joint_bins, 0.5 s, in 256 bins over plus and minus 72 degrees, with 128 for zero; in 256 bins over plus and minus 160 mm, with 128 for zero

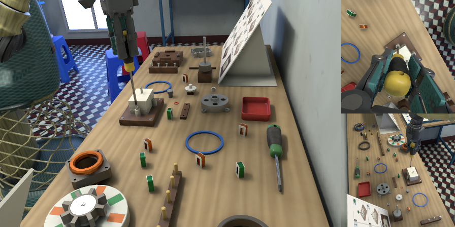R joints 142 -6 -67 102 41 -71 -95, 542 -646 218, 2 1 -100, -31 95 0, 30. Torso joints 412. Camera 563 -1341 423, 10 86 -51, 98 -16 -8

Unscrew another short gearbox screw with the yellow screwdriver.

109 122 108 128 147 113 223 48 128
